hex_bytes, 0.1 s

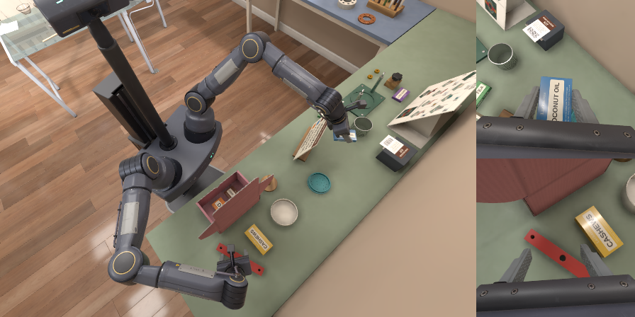R -64 922 70, -7 87 48, 98 -3 19, 78. L 404 775 508, 59 81 -7, -12 0 -99, 51. Base. Camera 1028, -5 88 47, 100 5 0

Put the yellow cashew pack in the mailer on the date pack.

8618B88438757F371F4B0800800800800800800979800800800
